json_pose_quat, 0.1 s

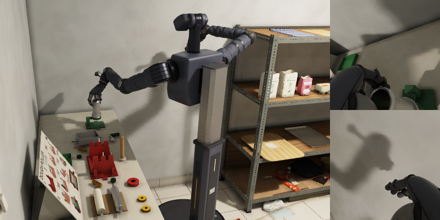R 458 -439 447, 0 0 -100, 100 0 0, 96, tips 15 -12 123, 21 106 124, 4 106 125, -13 107 122, -28 104 102. L 672 249 166, 0 0 -100, 12 -99 0, 51, tips 15 -13 124, 24 -78 125, 6 -79 125, -10 -40 66, -21 -39 60. Base. Camera -1157 1358 961, 67 -64 -37, -68 -73 4
{"right": {"position": [0.458, -0.439, 0.447], "rotation": [0.000, 0.707, 0.707, 0.000], "gripper": 0.096, "thumb": [0.015, -0.012, 0.123], "index": [0.021, 0.106, 0.124], "middle": [0.004, 0.106, 0.125], "ring": [-0.013, 0.107, 0.122], "little": [-0.028, 0.104, 0.102]}, "left": {"position": [0.672, 0.249, 0.166], "rotation": [0.001, 0.998, 0.059, 0.002], "gripper": 0.051, "thumb": [0.015, -0.013, 0.124], "index": [0.024, -0.078, 0.125], "middle": [0.006, -0.079, 0.125], "ring": [-0.010, -0.040, 0.066], "little": [-0.021, -0.039, 0.060]}, "base": [0.000, 0.000, 0.000]}

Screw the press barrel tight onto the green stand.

{"right": {"position": [0.458, -0.438, 0.447]}, "left": {"position": [0.671, 0.250, 0.166], "rotation": [0.000, 0.998, 0.069, 0.000], "gripper": 0.048, "thumb": [0.015, -0.012, 0.124], "index": [0.024, -0.074, 0.125], "middle": [0.006, -0.074, 0.125]}}
